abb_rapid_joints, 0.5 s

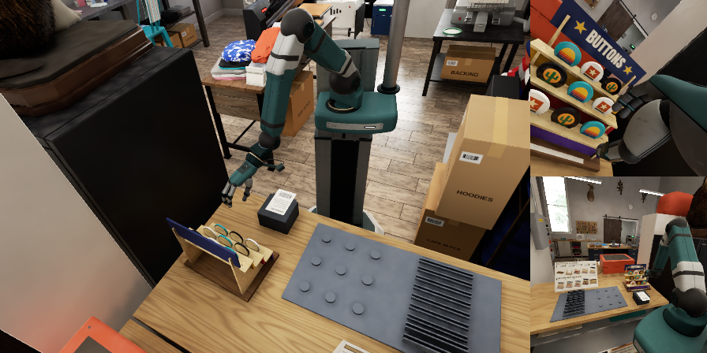R joints 37 35 125 -40 0, 524 -326 1055, 31 -23 -92, 74 -55 39, 52, tips 15 13 124, 24 81 125, 7 81 126. Torso joints 782. Base. Camera 1194 41 1845, -69 -26 -68, -23 96 -13
MoveAbsJ [36.6,34.7,125.3,-40.0,0.1], vmax, fine, tool0;
g_MoveTo 52.5;
Set_thumb [14.6,13.5,124.4];
Set_index [24.0,80.7,125.4];
Set_middle [6.5,81.1,125.8];
Set_torso [781.6];
Set_base [0.0,0.0,0.0];

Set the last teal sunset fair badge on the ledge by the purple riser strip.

MoveAbsJ [36.4,22.2,134.1,-36.1,0.2], vmax, fine, tool0;
g_MoveTo 59.4;
Set_thumb [14.7,9.2,124.3];
Set_index [24.0,83.8,125.2];
Set_middle [6.5,84.4,125.6];
Set_base [0.1,0.0,0.0];
